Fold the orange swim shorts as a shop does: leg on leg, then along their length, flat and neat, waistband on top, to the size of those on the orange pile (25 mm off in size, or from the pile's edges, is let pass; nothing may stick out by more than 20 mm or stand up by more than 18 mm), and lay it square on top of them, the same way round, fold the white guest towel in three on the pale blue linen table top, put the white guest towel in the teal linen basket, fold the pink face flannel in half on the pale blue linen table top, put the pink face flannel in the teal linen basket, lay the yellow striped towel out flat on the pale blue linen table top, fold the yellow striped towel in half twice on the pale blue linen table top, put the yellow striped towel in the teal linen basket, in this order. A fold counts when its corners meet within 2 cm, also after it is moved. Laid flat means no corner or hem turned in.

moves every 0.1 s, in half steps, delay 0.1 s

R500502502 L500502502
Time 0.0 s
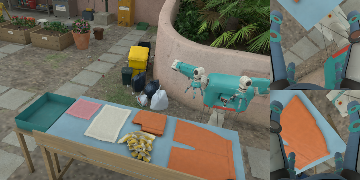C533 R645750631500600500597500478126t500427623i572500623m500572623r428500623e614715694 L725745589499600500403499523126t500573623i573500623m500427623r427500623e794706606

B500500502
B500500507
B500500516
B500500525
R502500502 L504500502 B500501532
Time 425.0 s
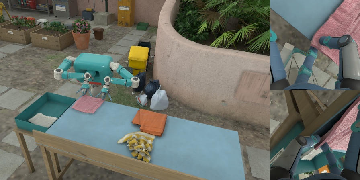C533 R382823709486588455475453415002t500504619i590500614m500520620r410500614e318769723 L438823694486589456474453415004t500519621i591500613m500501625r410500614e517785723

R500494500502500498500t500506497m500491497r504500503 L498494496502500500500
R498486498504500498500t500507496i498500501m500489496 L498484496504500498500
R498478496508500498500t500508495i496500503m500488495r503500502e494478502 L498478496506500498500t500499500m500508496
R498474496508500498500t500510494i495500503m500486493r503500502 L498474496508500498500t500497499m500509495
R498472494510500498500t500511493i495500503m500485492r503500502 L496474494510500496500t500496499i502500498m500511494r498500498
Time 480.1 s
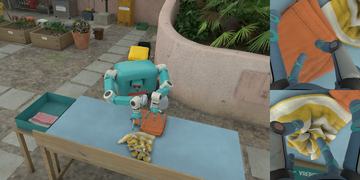C533 R522790566511599490588486455033t500465623i575500622m500512623r425500622e467758619 L562790586503599486487487402029t500509623i575500621m500467623r425500622e593753660

hold
hold
hold
R500500506
hold
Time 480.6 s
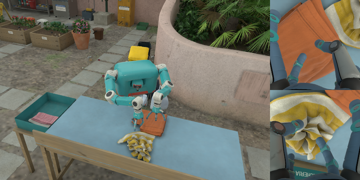C533 R524790566510599490588486455033t500465623i575500622m500512623r425500622e469757618 L564791586503599487488487402029t500509623i575500621m500467623r425500622e594753662

hold
hold
hold
R488502500t500508500i521500487m500509500r479500487 B500500500
R474502497t500506500i518500490m500517500r482500490
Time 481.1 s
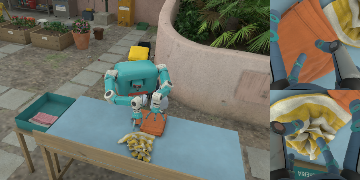C533 R522791566510599490588486455033t500466623i576500621m500512623r424500621e468758619 L562791586503599487487487402029t500509623i575500621m500467623r425500622e594753661

R462504491502502502500t500504500i515500490r486500491
R458506493502502502500i507500494r493500494
R452510492502502502500
R448514488504502502500r498500498
R448518490504502502500i502500498r498500498
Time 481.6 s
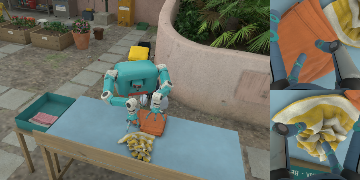C533 R511792562509599492588488453044t500471623i593500611m500528623r405500610e461759618 L562791586503599487487487402029t500509623i575500621m500467623r425500622e593753660

R452520492502504502500
R456524491502502504500
R460526491502502504500i502500498
R464528491502502502500
R468530493504504502500i502500498
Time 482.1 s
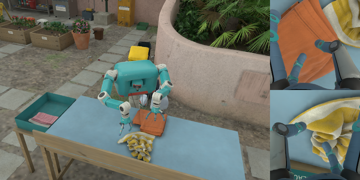C533 R498798559506600494587492451045t500471623i592500612m500529623r406500610e454761619 L562791586503599487487487402029t500509623i575500622m500467623r425500622e593753661

R472532495i504500496
R478532495502502502500
R482534497502502502500
R486536498
R490540498
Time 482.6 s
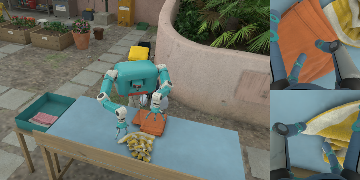C533 R491807556505600497585494448045t500471623i592500612m500529623r406500610e451764620 L562791586503599486487487402029t500509623i575500621m500467623r425500622e594753661

R492538500
R496532502
R498524502
R500514504
R500504506
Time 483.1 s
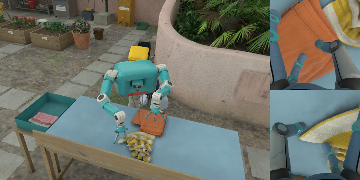C533 R489816555505600497586495449045t500471623i592500612m500529623r406500610e451768620 L562791586503599487487487402029t500509623i575500621m500467623r425500622e594753661

hold
hold
hold
hold
R502500506
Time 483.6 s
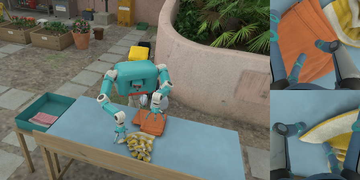C533 R489816555505600497586494449045t500471623i592500612m500529623r406500610e451768620 L562791586503599487487487402029t500509623i575500621m500467623r425500622e593753661

R504500506
hold
R502498506
hold
hold
